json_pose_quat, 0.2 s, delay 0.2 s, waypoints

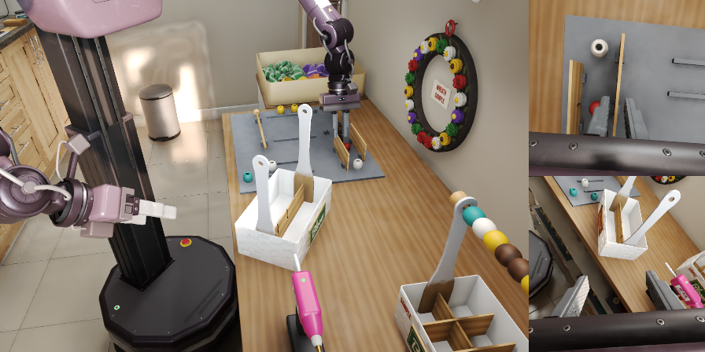R 438 -296 239, 25 74 -63, 88 9 46, 74. L 506 370 87, 15 -18 -97, -77 -64 0, 19. Base. Camera 874 -604 656, -46 68 -57, 85 53 -5
{"right": {"position": [0.438, -0.296, 0.239], "rotation": [0.132, -0.534, -0.727, -0.411], "gripper": 0.074}, "left": {"position": [0.506, 0.370, 0.087], "rotation": [0.051, 0.898, -0.423, 0.108], "gripper": 0.019}, "base": [0.000, 0.000, 0.000]}

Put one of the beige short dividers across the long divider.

{"right": {"position": [0.438, -0.297, 0.239], "rotation": [0.130, -0.534, -0.729, -0.408]}, "left": {"position": [0.500, 0.375, 0.065], "rotation": [0.050, 0.896, -0.427, 0.108]}}
